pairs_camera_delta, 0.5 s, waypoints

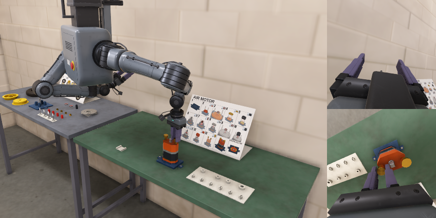R 64 152 1413, -2 94 35, -64 -28 72, 23. L -231 -252 1795, 74 -62 25, 52 31 -80, 94. Base. Camera 1640, 2 -94 -35

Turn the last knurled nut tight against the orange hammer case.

R: position x=+0 y=+0 z=+0 rotation rx=-0.7 ry=+34.2 rz=+12.7 grip=+11 | L: position x=+0 y=+0 z=+0 rotation rx=+0.0 ry=+0.0 rz=+0.0 | base forward=+0 left=+0 turn_left=+0.0
